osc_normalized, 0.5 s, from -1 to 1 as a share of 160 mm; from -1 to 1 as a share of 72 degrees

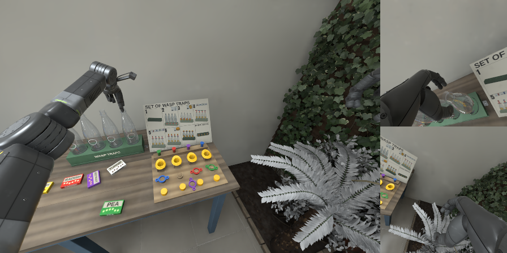R 378 -441 481, 0 0 -100, 100 -8 0, 52, tips 15 13 124, 24 80 125, 7 80 125, -10 40 66, -21 39 59. L 711 360 311, 0 0 -100, -90 -45 0, 50, tips 15 -14 124, 24 -79 126, 6 -79 126, -10 -40 66, -22 -39 60. Base. Head 0 36. Camera 83 -1 644, 80 0 -59, 0 -100 0

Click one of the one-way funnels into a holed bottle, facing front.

[0.000, 0.000, 0.000, 0.000, 0.000, 0.000, -0.08, 0.000, 0.000, 0.000, 0.000, 0.000, 0.000, 0.000, 0.000, 0.000, 0.000, 0.000, 0.000, 0.000, 0.000, 0.000, -0.004, 0.002, -0.036, 0.000, 0.000, 0.000, 0.04, 0.000, -0.020, 0.000, 0.000, 0.018, 0.000, 0.000, 0.018, 0.000, 0.000, 0.000, 0.000, 0.000, 0.000, 0.000, 0.000, 0.000, 0.000, 0.000, 0.000]
